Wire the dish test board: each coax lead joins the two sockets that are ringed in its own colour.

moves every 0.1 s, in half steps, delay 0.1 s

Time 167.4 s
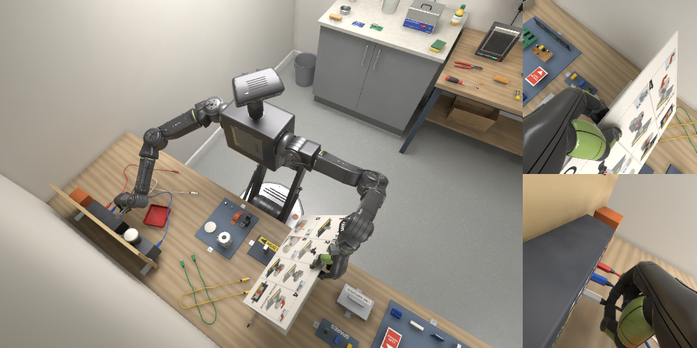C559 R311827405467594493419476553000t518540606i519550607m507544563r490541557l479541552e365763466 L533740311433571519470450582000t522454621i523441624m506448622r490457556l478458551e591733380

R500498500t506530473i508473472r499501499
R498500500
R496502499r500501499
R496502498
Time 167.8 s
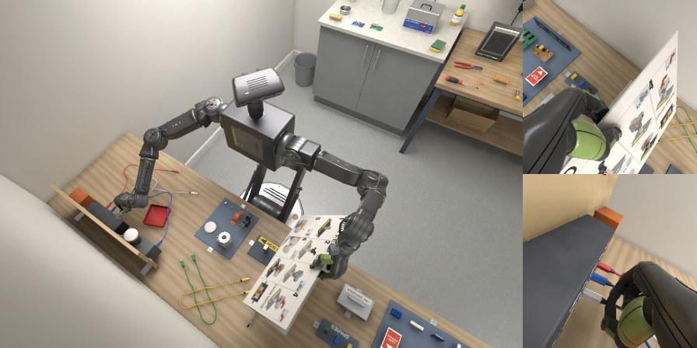C559 R311827405467594493419476554000t517542606i519551607m507545563r490542556l478542551e365763466 L533740311433571519470450582000t522454621i523441624m506448622r490457556l478458551e591733380

R495500493
R495500491t506528474
R495500489i508471473
R494498487
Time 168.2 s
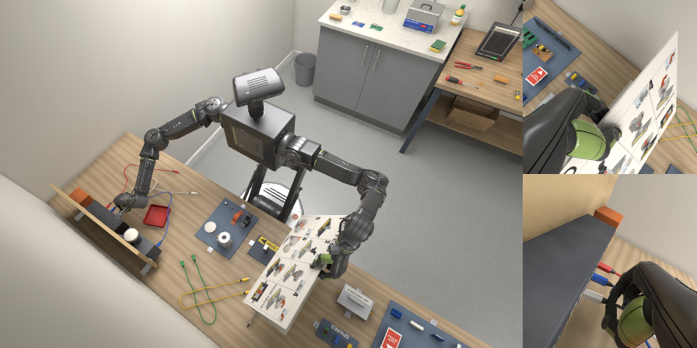C559 R311827405467594493419476554000t517543605i519552607m507545563r490543556l478542551e366764465 L533740311433571519470450582000t522454621i523441624m506448622r490457556l478458551e591733380

R494498485
R492498485
R492498485
hold
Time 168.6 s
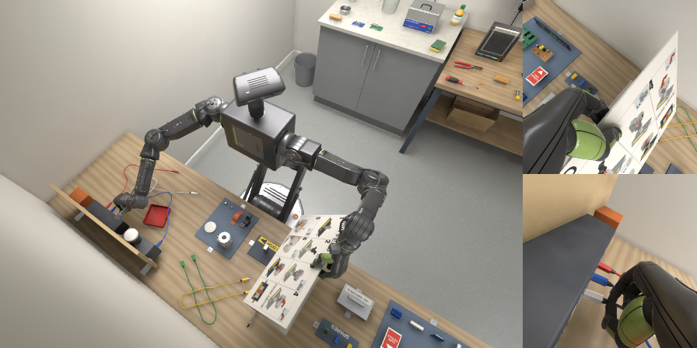C559 R310827405467594493419476554000t517543605i519552607m507545563r490543556l478542551e366764465 L533740311432571519470450582000t522454621i523441624m506448622r490457556l478458551e591733380

hold
R494498483
R494498481
hold
R494500481
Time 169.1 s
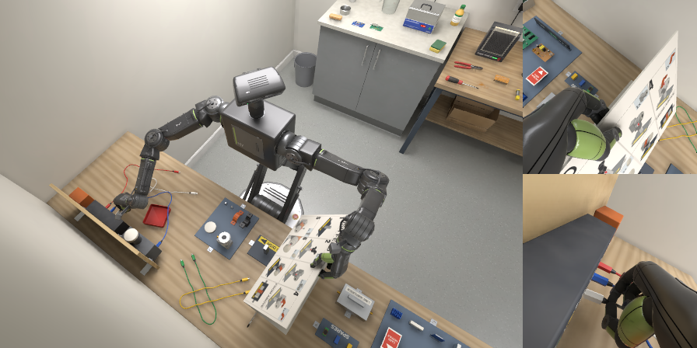C559 R310828405467594493419476554000t517543605i519552607m507545563r490543556l478542551e366764464 L534739312432571519470450582000t522454621i523441624m506448622r490457556l478458551e591733380

R495500479
hold
hold
hold
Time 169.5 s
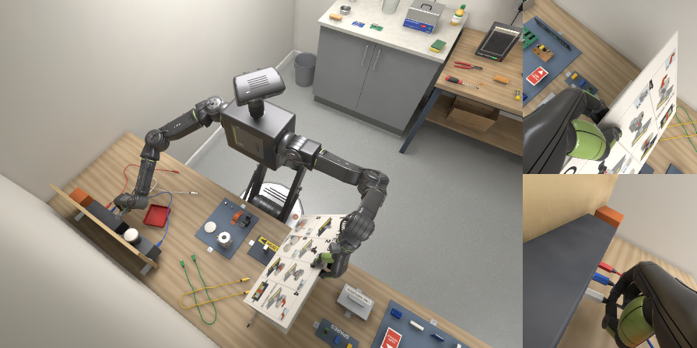C559 R311828405467594493420476554000t517543605i519553607m507545563r490543556l478542551e367764464 L534739312432571519470450582000t522454621i523441624m506448622r490457556l478458551e591733380

R498498488t506524478i507473477m500500501r500500501
R501498492t503512491i503487491m500499505r500499504l501498502
R499498494t500492499i499507499m500500507r500498508l501498505
Rt500484502i498515501m500499507r500499506l501498507
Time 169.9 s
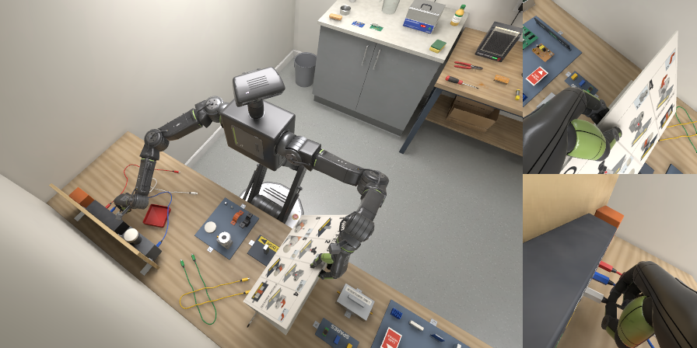C559 R311828405467594493419476554000t517543605i519552606m507544566r490542558l479540552e366764465 L533740311433571519470450582000t522454621i523441624m506448622r490457556l478458551e591733380

Rt500482504i498517502m500500504l500499506
R504494501t500488503r500500502
R518478518t500497499i500503500m500500504r500500502
R530458534i500498500e479472538
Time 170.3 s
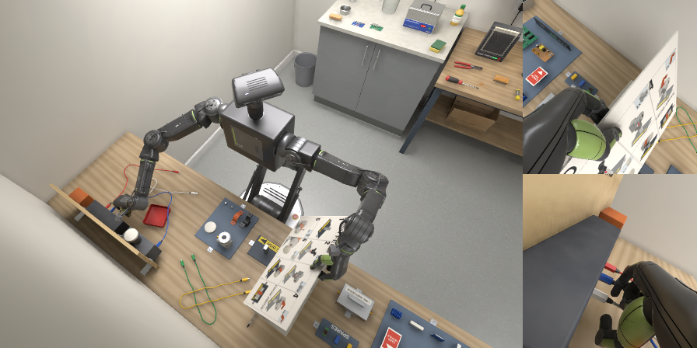C559 R312827403467594493419476553016t517525608i517569608m507544571r490541564l479539559e366764464 L533740310433571519470450581000t522454621i523441624m506448622r490457556l478458551e591733380

R537454545r500499501
R536462547t500501500r500499501
R525478529
R509492511
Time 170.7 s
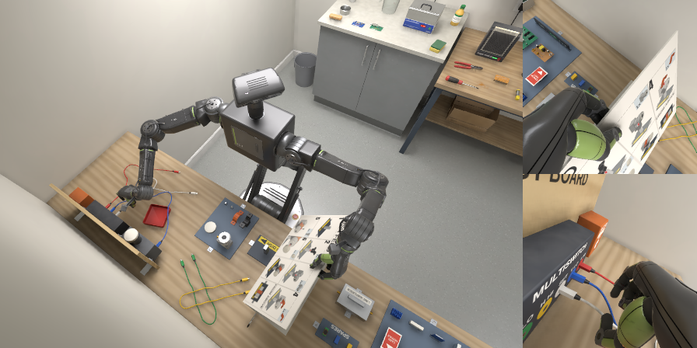C559 R319819412467594492419476553014t517527606i517567608m507544574r490540566l479539559e362759475 L533740311433571519470450582000t522454621i523441624m506448622r490457556l478458551e591733380

hold
hold
hold
hold
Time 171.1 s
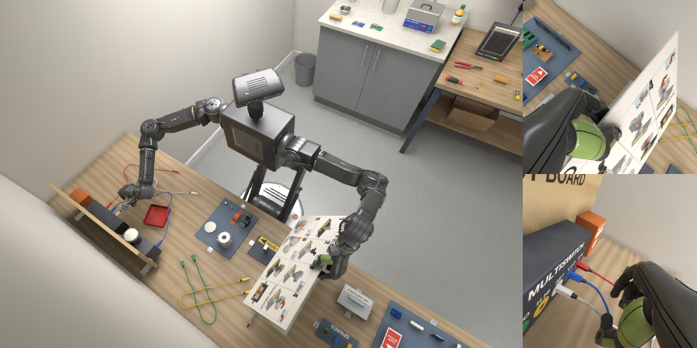C559 R319818412467594492419476553014t517527606i517567608m507544574r490540566l479539559e362759476 L533740311433571519470450581000t522454621i523441624m506448622r490457556l478458551e591733380

hold
R498500504
R498500504
hold
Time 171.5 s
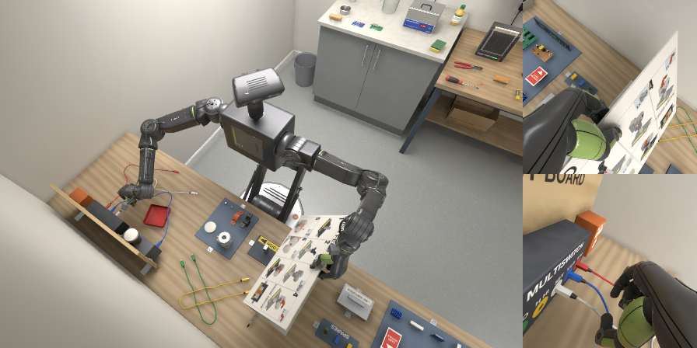C559 R319818412467594493419476553014t517527606i517567608m507544574r490540566l479539559e362759476 L533740311433571519470450582000t522454621i523441624m506448622r490457556l478458551e591733380

hold
R509504525496482498500
R518512549491464493500
R525516572487446488500
R532516583488434484500
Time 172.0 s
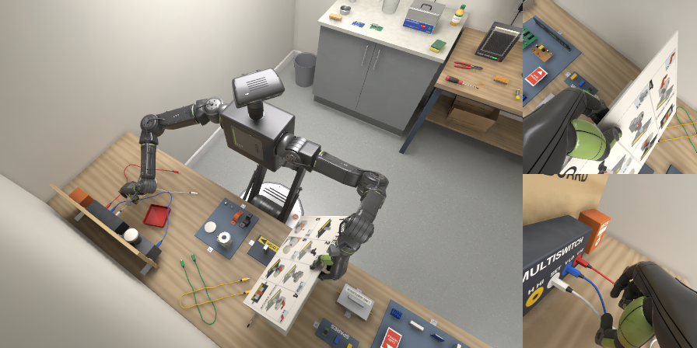C559 R321820416471595486412479543014t517527606i517567608m507544574r490540566l479539559e360758487 L533740310433571519470450581000t522454621i523441624m506448622r490457556l478458551e591733380

R535516587490428483500
R538516581492426485500
R538514579494426485500
R537514575496428485500
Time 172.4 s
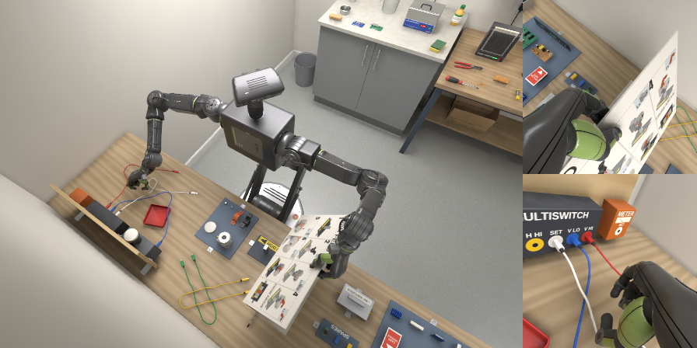C559 R329823433492595470401490495014t517527606i517567608m507544574r490540566l479539559e365751520 L533740311433571519470450582000t522454621i523441624m506448622r490457556l478458551e591733380

R527510558495442489500
R519506539497460494500
R516506532499468496500
R516506530499470496500
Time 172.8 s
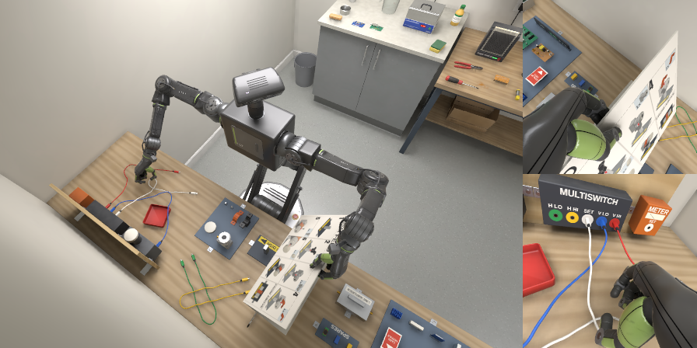C559 R336826445512594469411496454013t517527606i517567608m507544574r490540566l479539559e373745536 L533740311433571519470450582000t522454621i523441624m506448622r490457556l478458551e591733380

R516506530499470496500
R515504528499472496500
R515504524499476496500
R513504522498478498500
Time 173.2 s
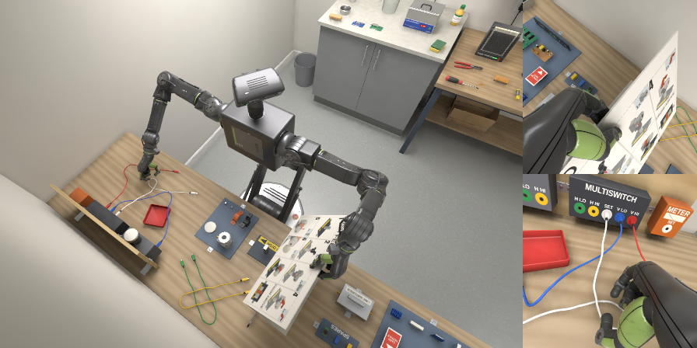C559 R340827452521593471423498436013t517527606i517567608m507544574r490540566l479539559e376742539 L533740311433571519470450582000t522454621i523441624m506448622r490457556l478458551e591733380

R516504518498478498500
R516504520498476498500
R516504520499476496500e509514511 Le500500498
R517504524499474496500e508516513
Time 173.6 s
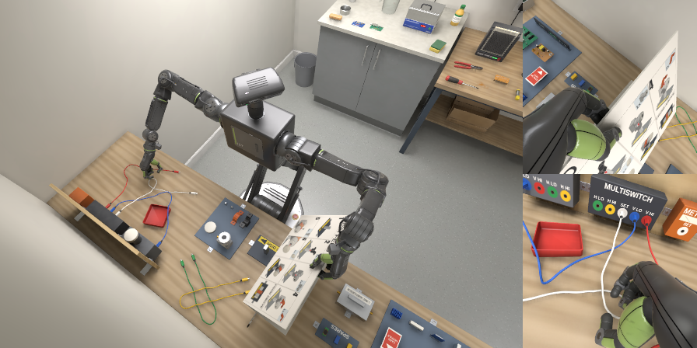C559 R343828456527593475434499425013t517527606i517567608m507544574r490540566l479539559e377741541 L533740311433571519470450582000t522454621i523441624m506448622r490457556l478458551e591733380

R530510536497458494500e509518511 Le500498500
R542516552497444494500e504514502
R538510549495444495500
R533512544497452496500
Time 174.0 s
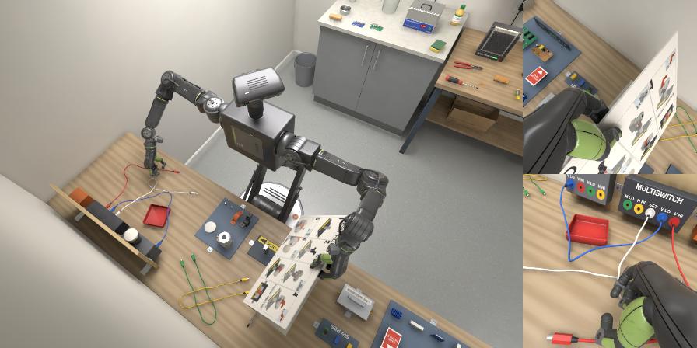C559 R349831464536592483458500409013t517527606i517567608m507544574r490540566l479539559e379745543 L533740311433571519470450582000t522454621i523441624m506448622r490457556l478458551e591733380

R521508527499470496500
hold
hold
hold
